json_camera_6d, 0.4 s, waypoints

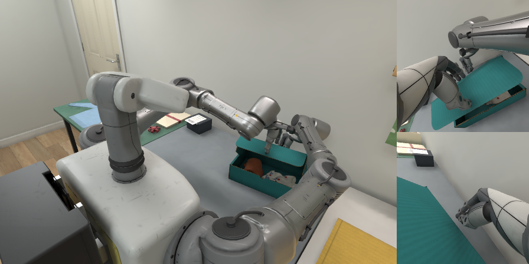R 393 100 1100, -35 81 46, 4 -48 88, 0, tips 19 54 131, 27 57 136, 6 49 132, -11 55 131. L 288 52 895, 4 82 57, -55 50 -68, 61, tips 12 -12 134, 25 -89 135, 7 -90 135, -11 -90 132. Base. Camera 724, 1 -86 -51
{"right": {"position": [0.393, 0.100, 1.100], "rotation": [-0.935, -0.327, -0.140, 0.036, -0.479, 0.877], "gripper": 0.000, "thumb": [0.019, 0.054, 0.131], "index": [0.027, 0.057, 0.136], "middle": [0.006, 0.049, 0.132], "ring": [-0.011, 0.055, 0.131]}, "left": {"position": [0.288, 0.052, 0.895], "rotation": [0.837, 0.285, -0.468, -0.546, 0.495, -0.675], "gripper": 0.061, "thumb": [0.012, -0.012, 0.134], "index": [0.025, -0.089, 0.135], "middle": [0.007, -0.090, 0.135], "ring": [-0.011, -0.090, 0.132]}, "base": [0.000, 0.000, 0.000]}

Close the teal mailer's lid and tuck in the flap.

{"right": {"position": [0.389, 0.102, 1.097], "rotation": [-0.935, -0.327, -0.140, 0.036, -0.478, 0.877], "gripper": 0.000, "thumb": [0.021, 0.076, 0.119], "index": [0.021, 0.036, 0.126], "middle": [0.006, 0.046, 0.130], "ring": [-0.011, 0.056, 0.131]}, "left": {"position": [0.277, 0.085, 0.905], "rotation": [0.840, 0.284, -0.462, -0.530, 0.613, -0.587], "gripper": 0.060, "thumb": [0.012, -0.013, 0.134], "index": [0.025, -0.089, 0.135], "middle": [0.007, -0.089, 0.135], "ring": [-0.011, -0.089, 0.132]}, "base": [0.000, 0.000, 0.000]}
